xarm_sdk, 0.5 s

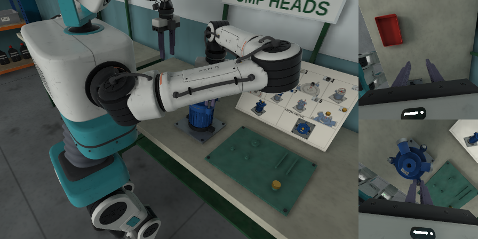R 416 -158 167, 0 0 -100, 62 -79 0, 12. L 488 216 219, 0 0 -100, 99 12 0, 52. Base. Camera -101 -614 625, 49 61 -63, 78 -62 1
right.set_servo_cartesian([416.1, -157.5, 167.0, -179.9, 0.0, 38.2])
right.set_gripper_position(81)
left.set_servo_cartesian([487.9, 215.7, 219.2, 179.8, 0.2, 96.7])
left.set_gripper_position(345)
base.move(0.0, 0.0, 0.0)

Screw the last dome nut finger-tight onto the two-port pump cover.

right.set_servo_cartesian([415.8, -157.3, 157.4, -180.0, -0.1, 38.2])
right.set_gripper_position(0)
left.set_servo_cartesian([487.9, 215.7, 219.3, 179.8, 0.2, 96.7])
base.move(-0.1, 0.0, 0.0)
